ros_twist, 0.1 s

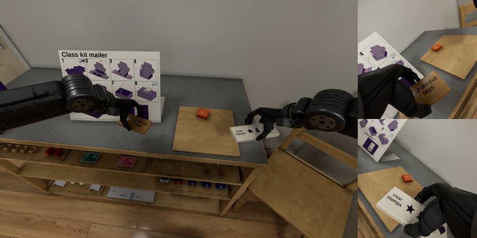R 483 -200 138, -6 22 -97, 96 29 0, 50, tips 12 8 104, 20 71 105, 6 71 105, -9 35 47, -18 35 43. L 480 198 138, -6 -17 -98, -95 32 0, 51, tips 13 -8 104, 20 -72 105, 5 -71 105, -9 -35 47, -18 -35 43. Base. Head 6 46. Camera 133 8 530, 69 7 -72, 11 -99 0

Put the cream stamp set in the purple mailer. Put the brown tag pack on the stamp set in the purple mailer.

right_twist: {linear: {x: 0.000, y: 0.000, z: 0.000}, angular: {x: 0.00, y: 0.00, z: 0.00}}
right_gripper: {position: 0.036}
right_thumb: {thumb_x: 0.000, thumb_y: 0.000, thumb_z: 0.000}
right_index: {index_x: 0.000, index_y: 0.000, index_z: 0.000}
right_middle: {middle_x: 0.000, middle_y: 0.000, middle_z: 0.000}
right_ring: {ring_x: 0.000, ring_y: 0.000, ring_z: 0.000}
right_little: {little_x: 0.000, little_y: 0.000, little_z: 0.000}
left_twist: {linear: {x: 0.000, y: 0.000, z: 0.000}, angular: {x: 0.00, y: 0.00, z: 0.00}}
left_gripper: {position: 0.036}
left_thumb: {thumb_x: 0.000, thumb_y: 0.000, thumb_z: 0.000}
left_index: {index_x: 0.000, index_y: 0.000, index_z: 0.000}
left_middle: {middle_x: 0.000, middle_y: 0.000, middle_z: 0.000}
left_ring: {ring_x: 0.000, ring_y: 0.000, ring_z: 0.000}
left_little: {little_x: 0.000, little_y: 0.000, little_z: 0.000}
cmd_vel: {linear: {x: 0.000, y: 0.000}, angular: {z: 0.00}}
head: {pan: 0.00, tilt: 0.00}
